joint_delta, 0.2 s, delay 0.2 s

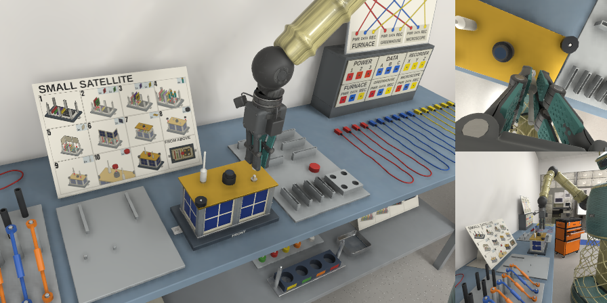R joints 138 18 31 116 -52 -44 80, 647 -90 990, 0 1 -100, -40 -92 -1, 11. Torso joints 656. Camera 333 580 1518, 42 -70 -57, -82 -56 9

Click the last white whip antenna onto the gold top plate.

R495495495501495512504489
